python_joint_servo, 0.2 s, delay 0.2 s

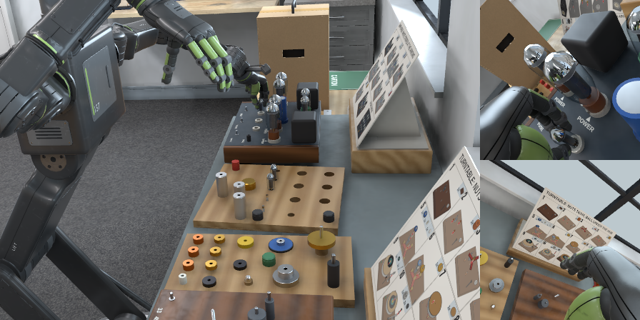R joints 130 65 -84 106 -93 104 -128, 421 -338 453, 0 0 -100, 97 -26 0, 96, tips 15 -12 123, 21 106 124, 4 106 125, -13 107 122, -28 104 102. L joints 71 82 -88 111 39 -86 106, 413 512 98, 2 10 -99, -38 -92 -10, 10, tips 13 -38 123, 25 -63 126, 7 -61 125, -10 -44 56, -22 -42 51. Torso joints 442. Base. Camera 650 -1253 735, -16 89 -42, 99 14 -7
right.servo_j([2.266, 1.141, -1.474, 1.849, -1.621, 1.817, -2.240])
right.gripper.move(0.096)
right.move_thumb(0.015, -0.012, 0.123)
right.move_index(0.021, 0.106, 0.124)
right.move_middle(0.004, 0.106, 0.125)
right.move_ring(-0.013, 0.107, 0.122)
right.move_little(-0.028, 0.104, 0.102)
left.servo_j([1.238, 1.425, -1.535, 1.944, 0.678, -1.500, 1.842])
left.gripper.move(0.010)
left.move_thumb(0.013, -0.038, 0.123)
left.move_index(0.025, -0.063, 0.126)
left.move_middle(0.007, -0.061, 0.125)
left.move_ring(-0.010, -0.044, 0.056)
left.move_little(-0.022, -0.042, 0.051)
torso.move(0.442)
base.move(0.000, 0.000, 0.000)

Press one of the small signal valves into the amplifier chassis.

left.servo_j([1.257, 1.437, -1.512, 1.958, 0.704, -1.526, 1.813])
left.gripper.move(0.028)
left.move_thumb(0.014, -0.024, 0.123)
left.move_index(0.026, -0.074, 0.125)
left.move_middle(0.007, -0.072, 0.125)
left.move_ring(-0.010, -0.043, 0.058)
left.move_little(-0.022, -0.041, 0.052)
